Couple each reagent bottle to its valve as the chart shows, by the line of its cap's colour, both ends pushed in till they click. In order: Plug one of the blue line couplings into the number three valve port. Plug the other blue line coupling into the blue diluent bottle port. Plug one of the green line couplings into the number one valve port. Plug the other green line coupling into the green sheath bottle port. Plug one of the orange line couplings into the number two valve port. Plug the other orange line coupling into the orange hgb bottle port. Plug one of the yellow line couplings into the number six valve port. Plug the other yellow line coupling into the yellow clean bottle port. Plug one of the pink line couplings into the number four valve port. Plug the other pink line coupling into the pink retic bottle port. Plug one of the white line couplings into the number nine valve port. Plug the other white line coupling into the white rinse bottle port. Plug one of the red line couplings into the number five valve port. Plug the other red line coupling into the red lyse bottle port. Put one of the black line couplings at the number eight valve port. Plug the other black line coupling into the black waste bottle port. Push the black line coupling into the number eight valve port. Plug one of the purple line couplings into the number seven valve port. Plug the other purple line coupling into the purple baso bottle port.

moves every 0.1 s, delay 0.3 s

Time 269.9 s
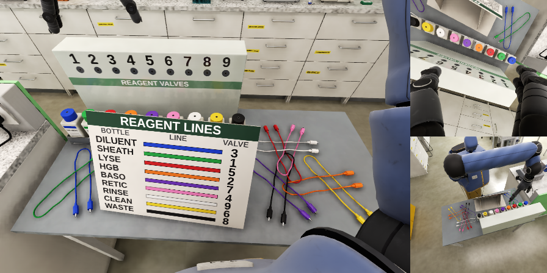C550 R437544378499600500403499476152t500408677i515590678m485590678e544458351

R499499498
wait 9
R499497499
R499491499e499494501
R499484498e499486502
R499478498e499481501
R499474498e498479499
R499475498e499480500
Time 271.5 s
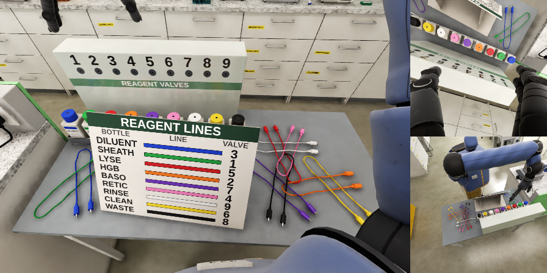C550 R437543378499600500403499476152t500408677i515590678m485590678e544459351

R499477498e499481501
R500479499e499482502
R499480499e499483502
R499479499e499482501
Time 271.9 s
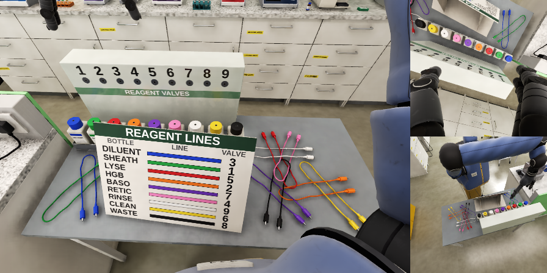C550 R437542377499600500403499476152t500408677i515590678m485590678e544458350

R499480498e499482502
R499480498e499482502
R499480498e499482502
R499483498e499483503
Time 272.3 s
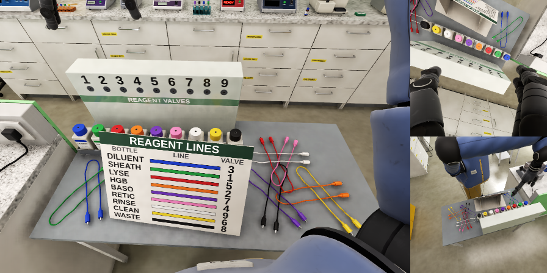C550 R437542378499600500403499476152t500408677i515590678m485590678e544458350

R499489498e499489504
hold
hold
hold
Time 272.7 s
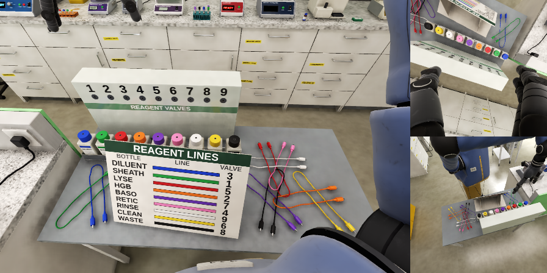C550 R437543378500600500403499476152t500408677i515590678m485590678e544458350

hold
hold
B499502499
B495508497
B488516493
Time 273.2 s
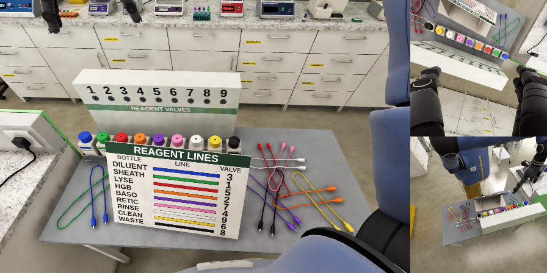C550 R437544377500600500403499476152t500408677i515590678m485590678e544458351

B482525489
B477533486
B472540483
B468546480
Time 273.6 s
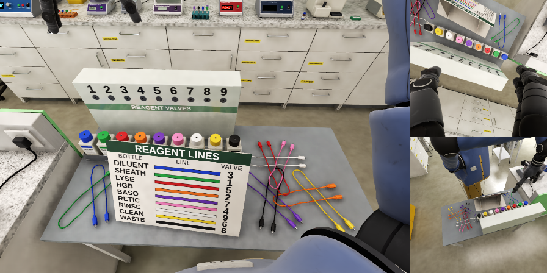C550 R437544377499600499403499476152t500408677i515590678m485590678e543457349

B466550478
B464552477
B463553477
B464553478
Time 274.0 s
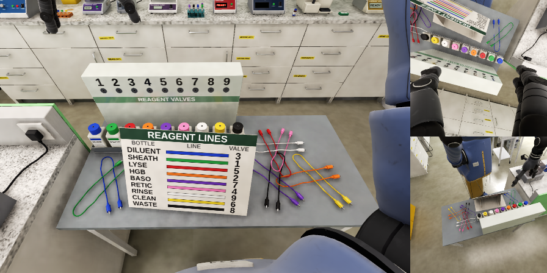C550 R436543377500600500403499476152t500408677i515590678m485590678e543457350

B465551479
B468546480
B472540482
B477533485
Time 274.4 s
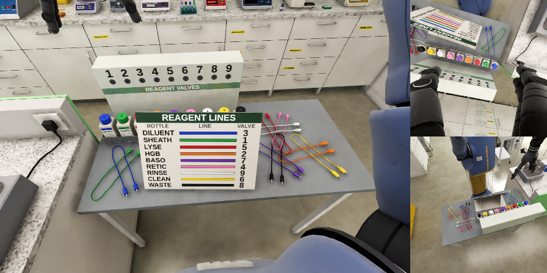C550 R437543377500600500403499476152t500408677i515590678m485590678e543458348

B482525489
B488517493
B495508497
R501499500
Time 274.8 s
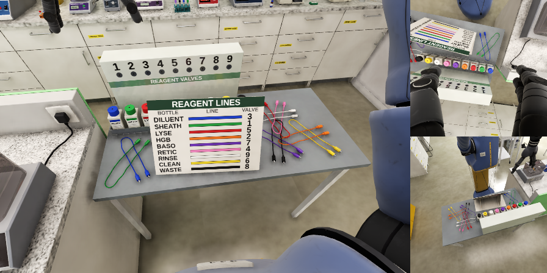C550 R437544378500600500403500476152t500408677i515590678m485590678e545458352

hold
hold
hold
hold
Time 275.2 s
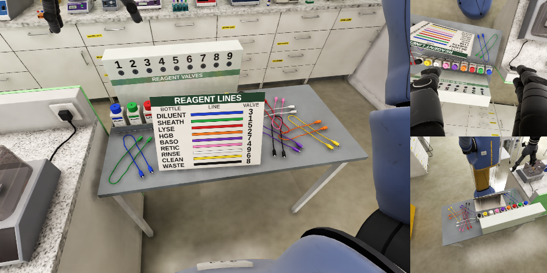C550 R437544378500600500403500476152t500408677i515590678m485590678e544458352

hold
hold
hold
R499502498500497500500t500506500i500494500m500494500e499499499
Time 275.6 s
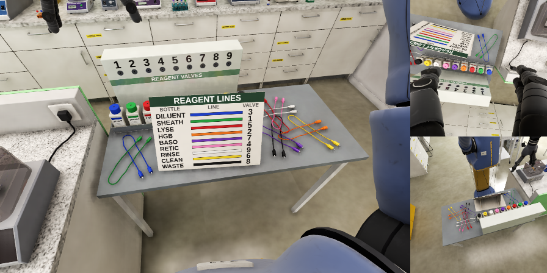C550 R437543377499600500403499476152t500408677i515590678m485590678e544458351

R499506496500492500500t500512500i500488500m500488500e498495495
R498512493500485499500i500489500m500489500e497489489
R498518492500479499500t500510499i500490499m500490499e495487487
R498523492501474499500t500507499i500490499m500490499e496497497
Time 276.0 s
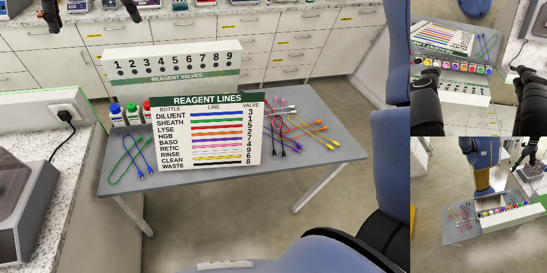C550 R437544377500600500403499474152t500409677i515589678m485589678e544457350

R499526491501470499500t500506500i500489500m500489500
R499529492500469499500t500506500i500488500m500488500
R498528492500469499500t500507500i500487500m500487500
R498527490500469499500t500508500i500488500m500488500e495504503
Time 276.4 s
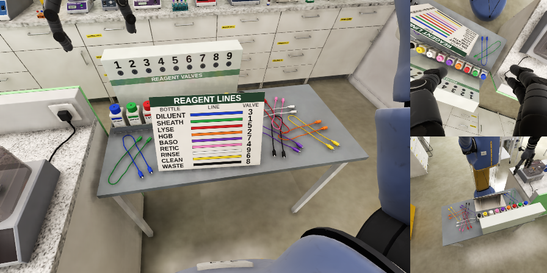C550 R436552375502600500416501446128t500423677i515574678m485574678e542453346

R498528489500469499500t500508500i500488500m500488500e495503502
R498527490500469499500t500508500i500488500m500488500e494505504
R498527491499469499500t500509500i500488497m500488497e493506505
R499529491499469499500t500509500i500488491m500488491e493506504
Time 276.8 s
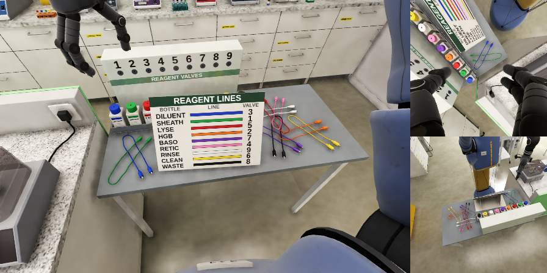C550 R436566372503600501451503413105t500431677i515559678m485559678e540455348

R498528491499469499500t500510500i500487485m500487485e492505503
R498527490499469499500t500510500i500488485m500488485e492505503
R498527490500469500500t500511495i500489490m500489490e492505504
R499528490499469500500t500512490i500490496m500490496e491506504
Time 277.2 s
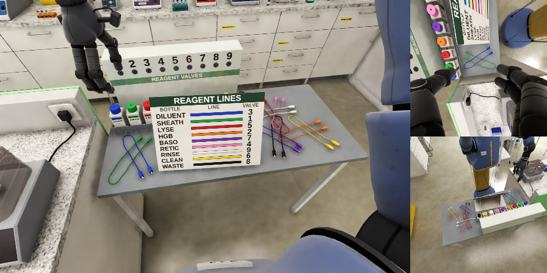C550 R436579368504600502498502400080t500441677i515544675m485544675e536456349

R499528491499469500500t500512485i500497499m500497499
R499528491499469499500t500512486i500496500m500496500
R498527491499469499500t500510491
R498528491499469500500t500508496i500497500m500497500e487507502
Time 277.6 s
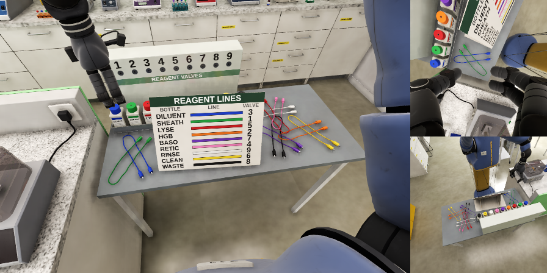C550 R435592365504600503546501411052t500455672i515530660m485530660e532458349

R499528491499469500500t500506499e487506501
R498527491499468500500t500494503
R499527491499469500500t500503500
R499528491499469500500
